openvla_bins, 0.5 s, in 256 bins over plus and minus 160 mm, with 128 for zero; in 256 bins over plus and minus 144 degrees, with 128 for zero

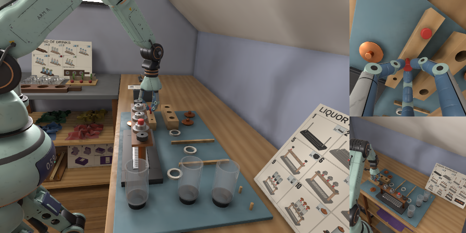R -111 -42 973, -6 91 41, 98 -2 21, 12, tips 0 -14 146, 12 7 146, -12 7 146. Base. Camera 449, 7 -91 -41

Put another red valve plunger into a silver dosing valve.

133 65 73 128 128 128 0 128 128 128 128 128 128 128 128 128 128 128 128
